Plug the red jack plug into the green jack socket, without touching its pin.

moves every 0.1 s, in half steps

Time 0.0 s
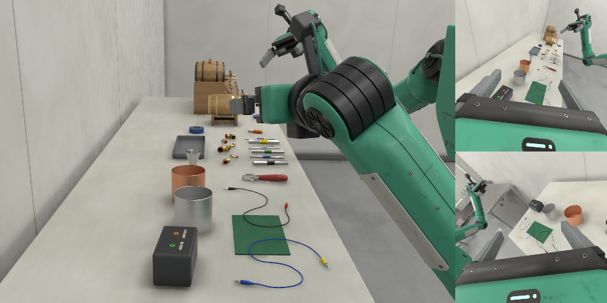C517 R537534577456538419428539557110e618588625 L517537422474522594596498527110e594592356

R502498500 L502498500
L504502508500498496500
L507506522500492490494
R504498498 L509512536501488484500
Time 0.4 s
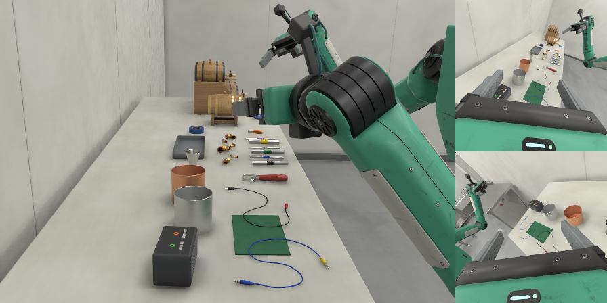C517 R537534577456538419428539557110e618588625 L518538426472523593595493531104e595592356

L510516548501484478496
L510520556501482474500
L512524562501480472496
L512528564501480470500e494506510
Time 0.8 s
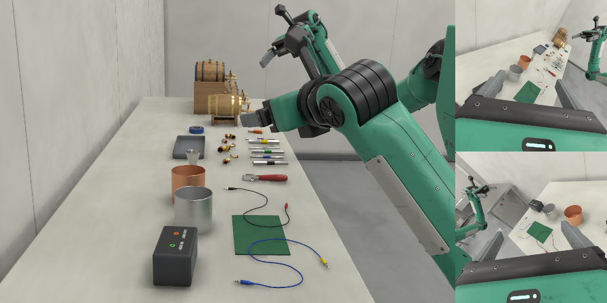C517 R537534577456538419428539557110e618588625 L519543439464529589586474543096e596593356

L514530564501480470496e489506516
L514530564501478470500e485506518
L514530564501478470496
L514532566501480470500
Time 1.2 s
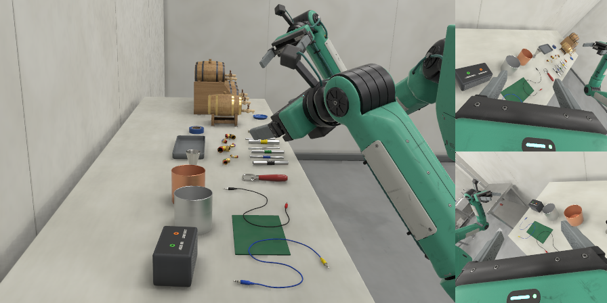C517 R537534577456538419428539557110e618588625 L522550453458538583570456556088e593594359

L514534564501480470495
L514536564501478468500
L514534562501478470496
L514536562501478470500
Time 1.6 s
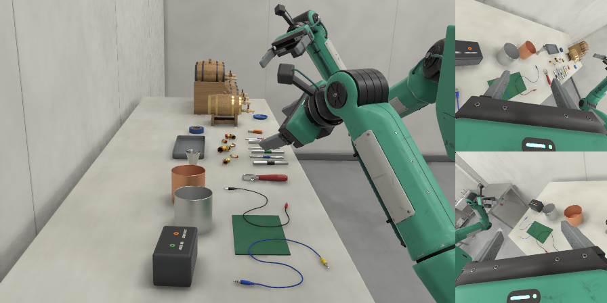C517 R537534577456538419428539557110e618588625 L524558467455547576549442565079e587596368

L516538560501480468496
L514538558501480470500
L514538558501480470496
L516540558501478468500
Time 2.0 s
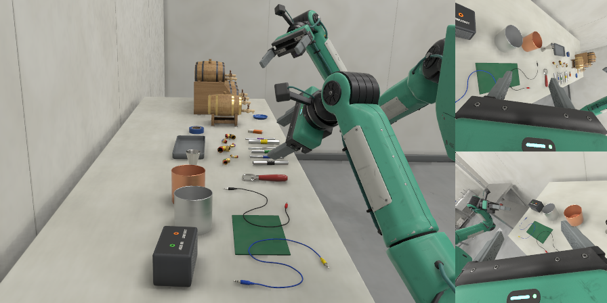C517 R537534577456538419428539557110e618588625 L527567480456557569523433570071e581600380

L514540556499478470496
L516540556499480470500
L516540554501480470496
L516540554501478470500
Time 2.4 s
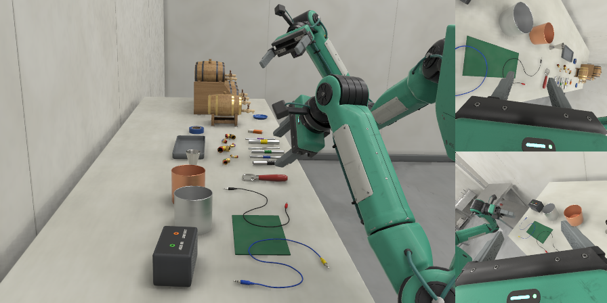C517 R537534577456538419428539557110e618588625 L530576492460567562496431572063e578603395

L516540552501478470495
L514540552501480470500e502518570
L514542550501480470496
L515540548501480470500
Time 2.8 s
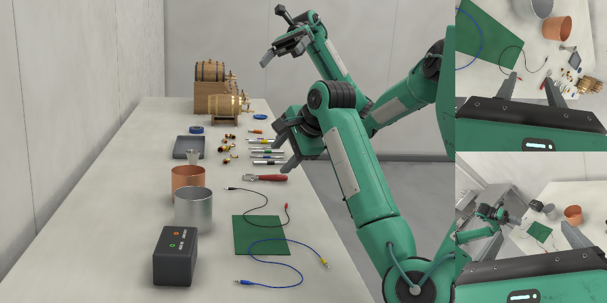C517 R537534577456538419428539557110e618588625 L532585504467575557469434569054e578607409

L515540546501478470496e493498542
L515538546501478470500e489492532
L513538544501478470496e493494534
L515538542501480468500e497498536
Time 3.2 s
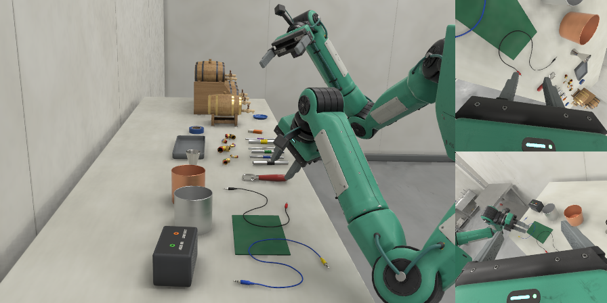C517 R537534577456538419428539557110e618588625 L535594514476582552444444561046e577607418

L513538540501480470500e491492524
L513538540501480470500e491492524
L513536536501478470500
L515534534501478470500
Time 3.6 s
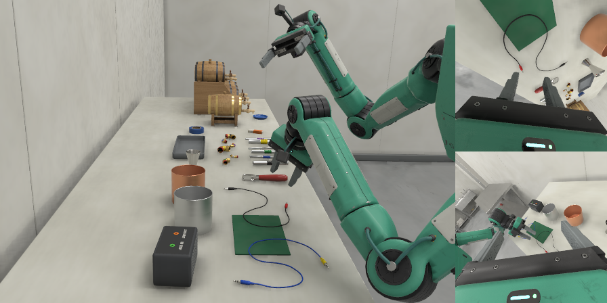C517 R537534577456538419428539557110e618588625 L538603523487586550424459550046e577607424

L513534532501480470497
L513534530501480470497e507502532
L513534528501478470500e497494518
L511532526501478470500e501498520
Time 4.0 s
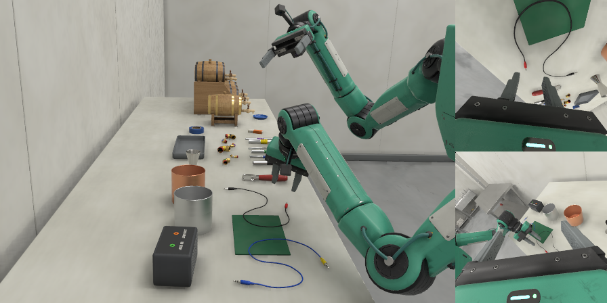C517 R537534577456538419428539557110e618588625 L540611530499587549409479537043e579608430

L511530522501480470500
L511526520501480472500
L509522518501482474500
L508524516501488482500
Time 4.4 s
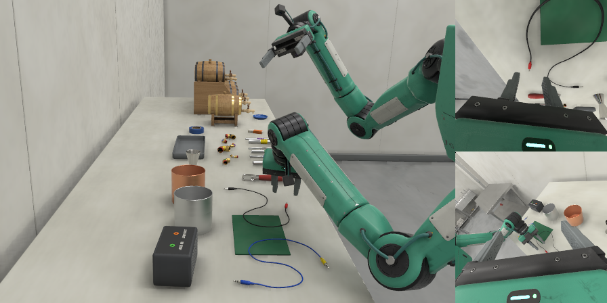C517 R537534577456538419428539557110e618588625 L542617534511586550403498524043e582609436

L506530514500494492500
L504524510500498498500
hold
L502500498
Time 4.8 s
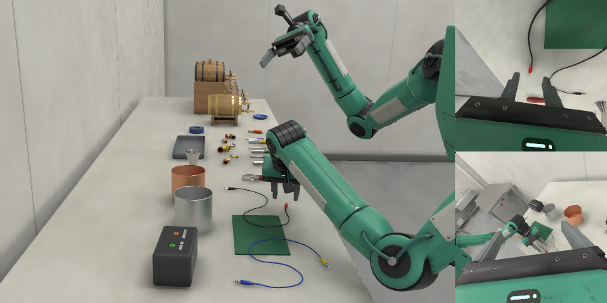C517 R537534577456538419428539557110e618588625 L542621536512586550402500522043e584610438

hold
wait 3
L504496498
hold
hold
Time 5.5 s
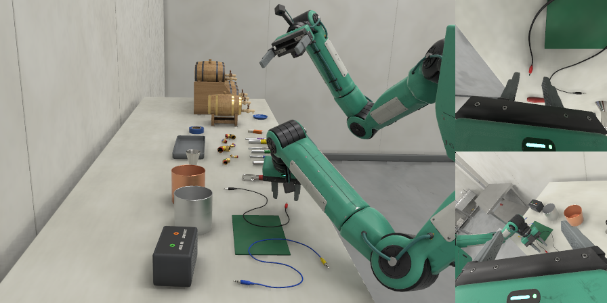C517 R537534577456538419428539557110e618588625 L542621536511586550402500522043e584610438

L502498498500500500494
L502500498
L502504500500500500495
L504508500
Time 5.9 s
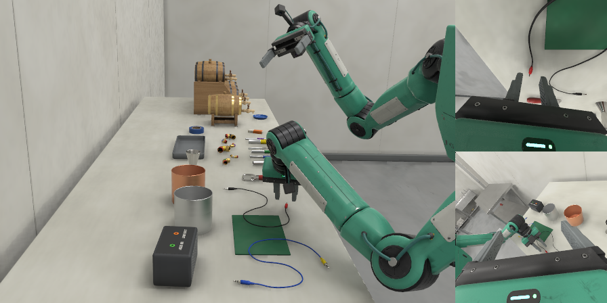C517 R537534577456538419428539557110e618588625 L542622536512586550402500522032e584611438

L504510500502500500494
L504510500
L502508500500498502495
L502508500
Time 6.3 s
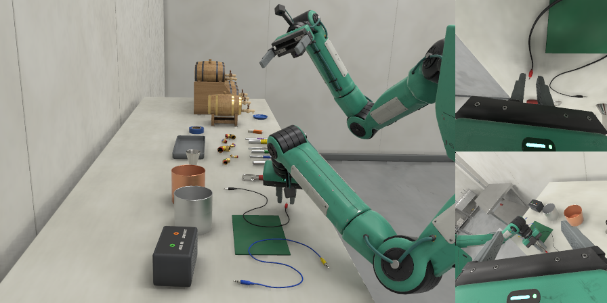C517 R537534577456538419428539557110e618588625 L543624537511586550402500521021e585612437

L504508500
L504508500
L502508500
L502510502
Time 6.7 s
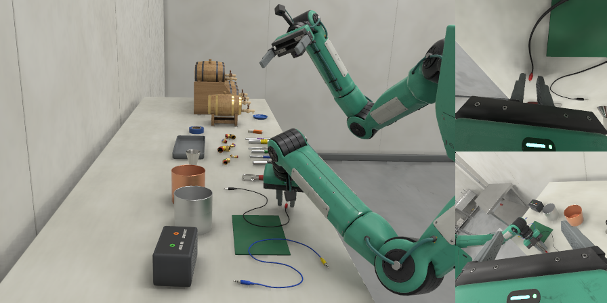C517 R537534577456538419428539557110e618588625 L543626537511586550402500521021e586612437

L504508504500498500497
L504506504
L504504506
L502504506
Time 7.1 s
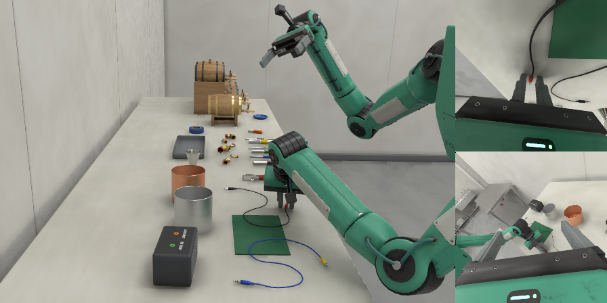C517 R537534577456538419428539557110e618588625 L543628539510586550402500521018e586612438

L502504506
L504504506
L502498498
hold
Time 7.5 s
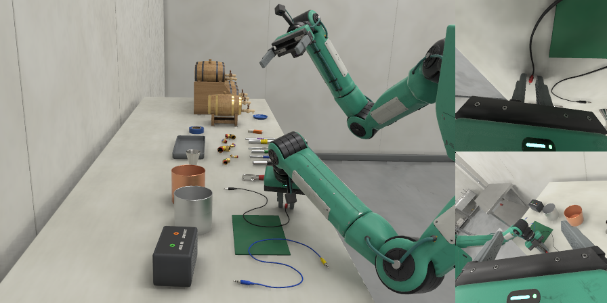C517 R537534577456538419428539557110e617588625 L543628539510586550402500521018e586612438

hold
L502498498
hold
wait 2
L504498500502500500482
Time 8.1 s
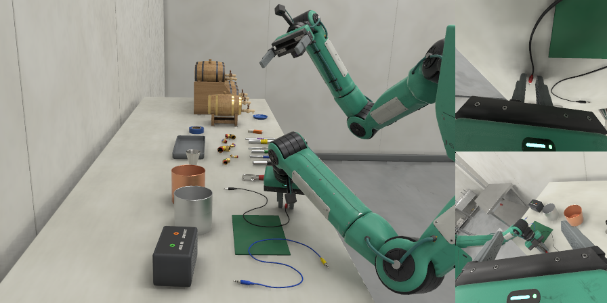C517 R537534577456538419428539557110e618588625 L543628539510586550402500521016e586612438

hold
hold
hold
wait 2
L498486494498504504500
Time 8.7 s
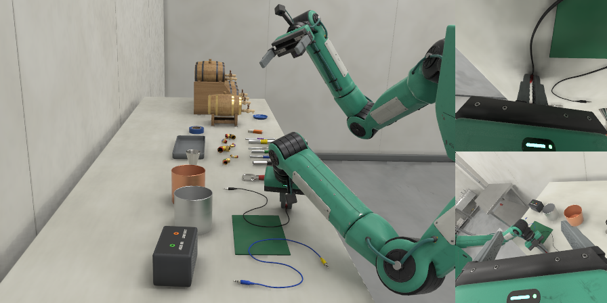C517 R537534577456538419428539557110e617588625 L544628539510586551402500521006e587613438

L494472488496508508500
L489464482492514514500
L487462478491518520500
L483460473489522524500
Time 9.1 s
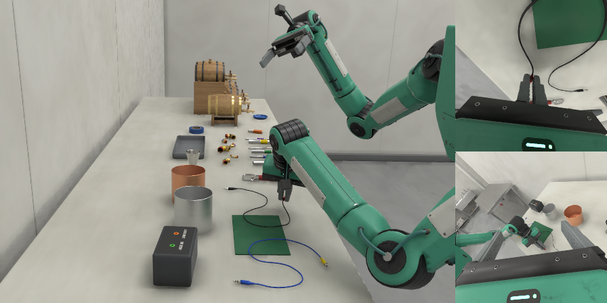C517 R537534577456538419428539557110e617588625 L541621535505589545406489532006e581609436

L481460467489524524500
L477460461489524526500
L475462459489522526500
L473464453487522526500
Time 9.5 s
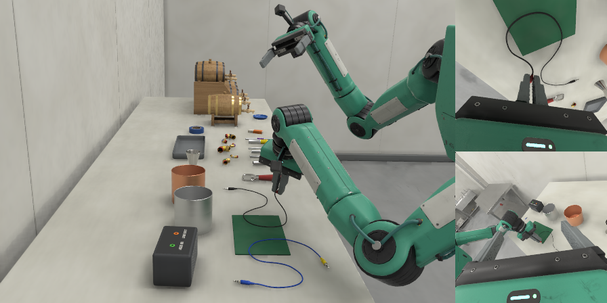C517 R537534577456538419428539557110e618588625 L535613527494593537417475549006e573602431

L472466451487524526500
L470468447489524526500
L468470443489524526500
L468472441487524526500
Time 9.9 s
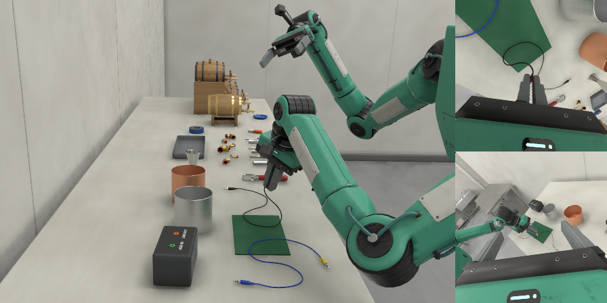C517 R537534577456538419428539557110e618588625 L528606516481593531433465566006e567596421

L468474439487522526500
L466476437489522526500
L466476437489524526500
L466478435487524526500
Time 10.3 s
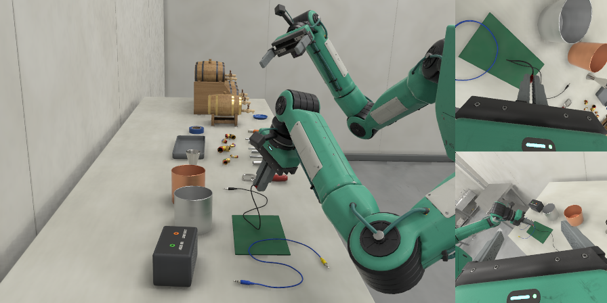C517 R537534577456538419428539557110e618588625 L520602502468591527454461579006e563590408

L464480433487522526500
L464484433489522526500
L466484433489524526500
L466486431489524526500
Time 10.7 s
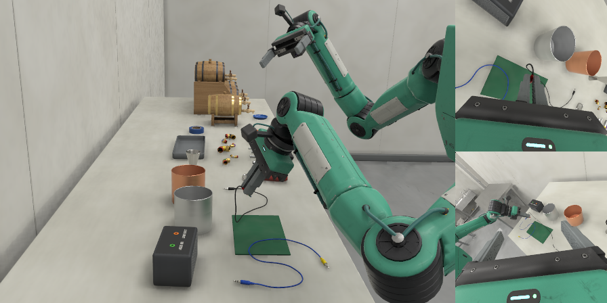C517 R537534577456538419428539557110e618588625 L512598488455586525477461589006e563584393

L466488431489522526500
L466490433489522526500
L466492433489524528500
L470494437489524528500
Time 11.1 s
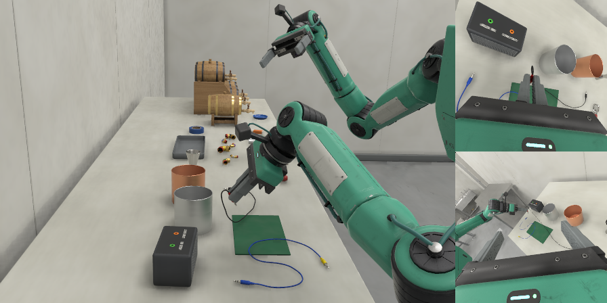C517 R537534577456538419428539557110e618588625 L504597474443577527500467594006e567580377

L470496437487524526500
L470496439487522526500
L472498439489522526500
L476500443489524526500
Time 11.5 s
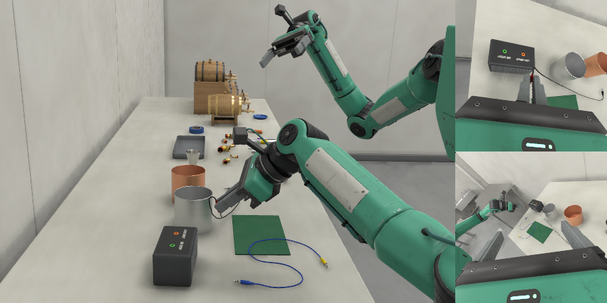C517 R537534577456538419428539557110e618588625 L498597461434568531522478595006e574577364

L476502445489524528500
L478504449489522526500
L481506453489522526500
L485506458491522524500
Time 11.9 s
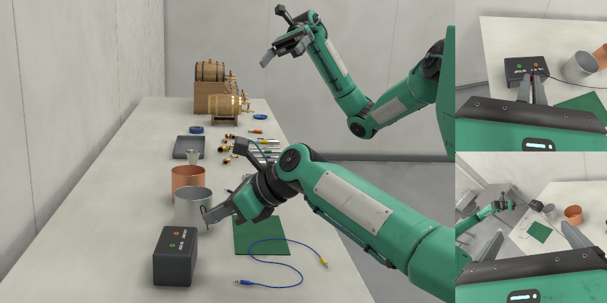C517 R537534577456538419428539557110e618588625 L493598451427557538542493591006e582575353

L487506464491518522500
L487508466494512514500
L487510470498506506500e509486484
L491506482
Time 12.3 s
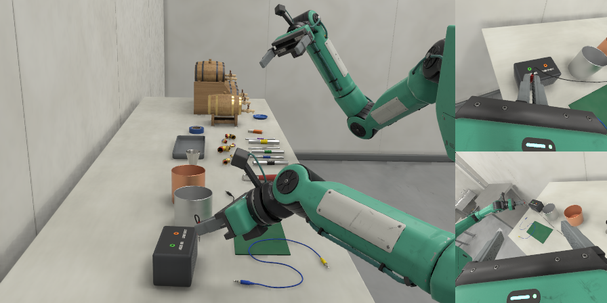C517 R537534577456538419428539557110e618588625 L490600444426552542549500587006e587572348

L498500492
hold
hold
hold
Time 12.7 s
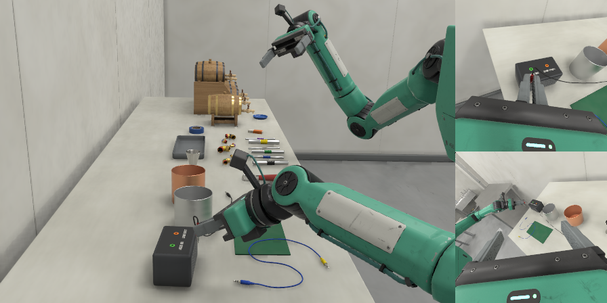C517 R537534577456538419428539557110e618588625 L489600444426552542549500587006e587572347

hold
hold
L484498510
L467500521
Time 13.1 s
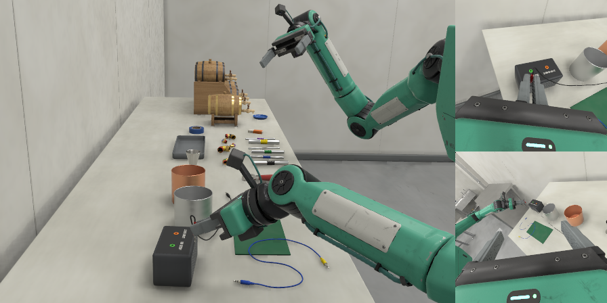C517 R537534577456538419428539557110e618588625 L487600446426552542549500587006e586572348

L453502529
L449506530500498500500
L463512523
L480516513
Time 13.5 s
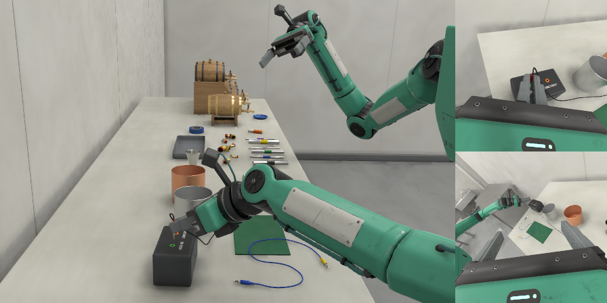C517 R537534577456538419428539557110e618588625 L477603451426552541548500587006e579574356

L494516502
L500510498
L502504498
hold
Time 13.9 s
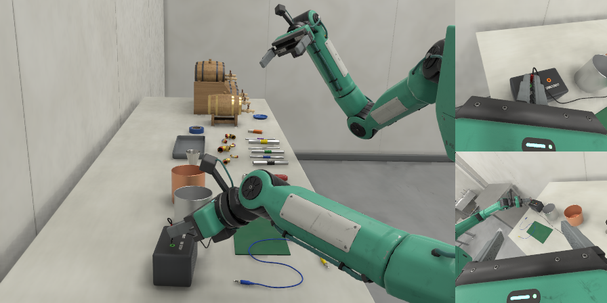C517 R537534577456538419428539557110e618588625 L477605452425552541548500588006e578576358

hold
hold
L504500500
L502504500
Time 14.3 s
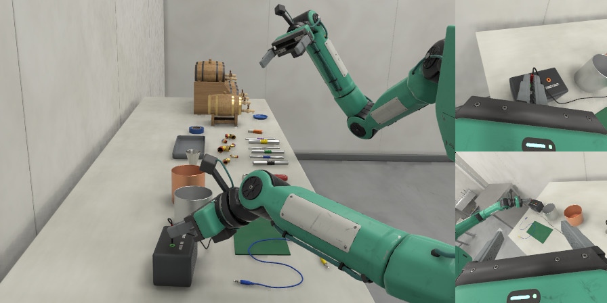C517 R537534577456538419428539557110e618588625 L477605452425552541548500588006e578576358

L502506500
L502506498
L502506498e498498502
L502508500e496496502
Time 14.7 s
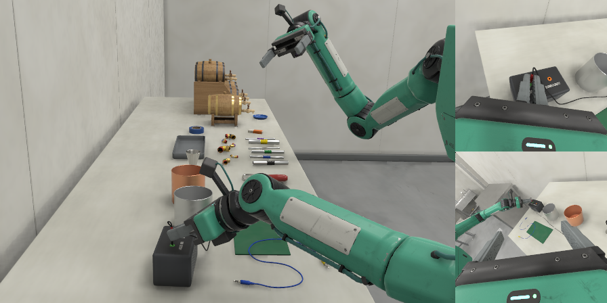C517 R537534577456538419428539557110e618588625 L477607452425552541548500588006e579576358

L502510500
L502512500498500500500
L502516498
L502516498
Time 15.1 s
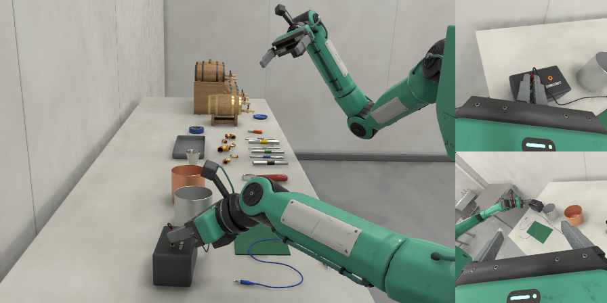C517 R537534577456538419428539557110e618588625 L477608452425551541548501588006e579577358

L502520498
L502522500
L502524500
L502524500
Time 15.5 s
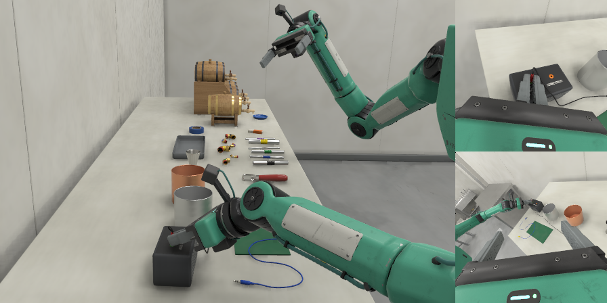C517 R537534577456538419428539557110e618588625 L477609452424551541548501588006e579578359

L500500498500500500500
L502500498500500498500
hold
L502500500
R504498498
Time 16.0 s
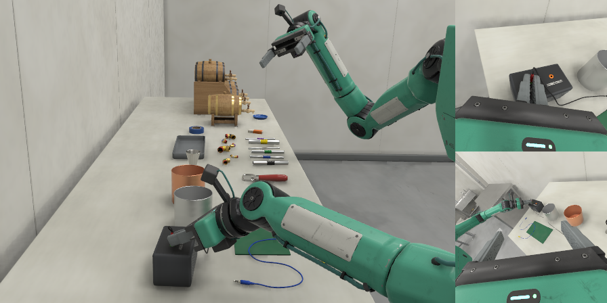C517 R537534577456538419428539557110e618588625 L477609452424551541548501588006e579578358

hold
L502500500498500498500
L502498500
L502494500500500498500
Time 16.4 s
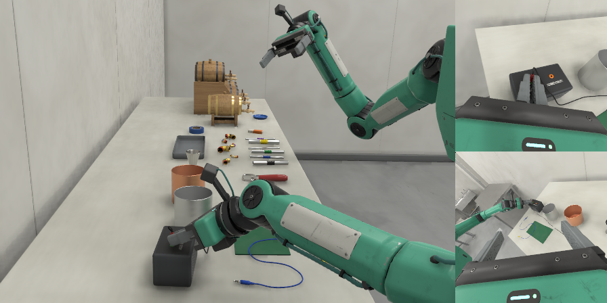C517 R537534577456538419428539557110e618588625 L477609452425552541548501588006e579578359

hold
hold
hold
L502494500500500502512
hold
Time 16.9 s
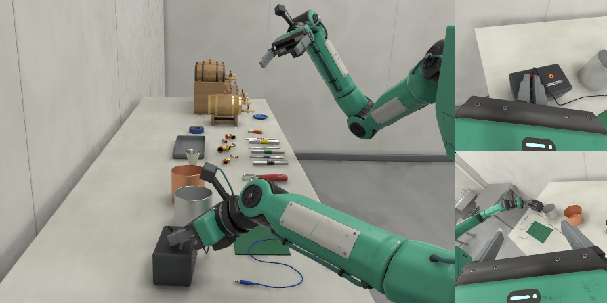C517 R537534577456538419428539557110e618588625 L477609452425552541548501588010e579578359

hold
hold
L508496494502500500506
L518486489
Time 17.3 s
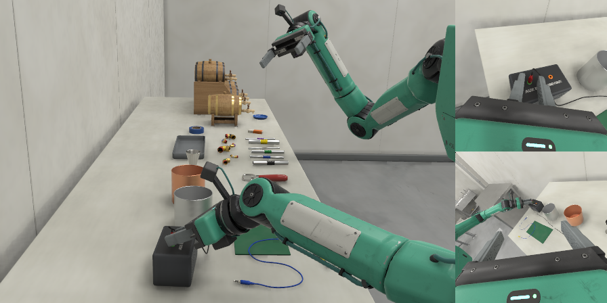C517 R537534577456538419428539557110e618588625 L477608452425552541548500588024e579578358

L533470481500500500508
L549454472
L563440464500500500516e532464449
L571430460
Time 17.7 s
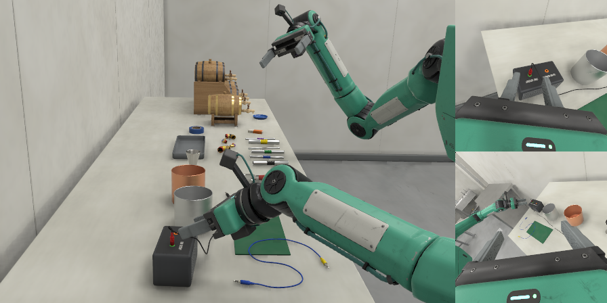C517 R537534577456538419428539557110e618588625 L487600446425552541548501588048e585573350

L571426462500500500516
L561434468
L547446475500502498506
L531462483
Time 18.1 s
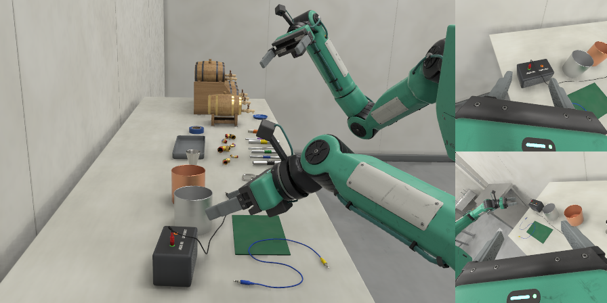C517 R537534577456538419428539557110e618588625 L500586439425552541548501588070e593565340

L518476489500500500500
L508490496
hold
hold
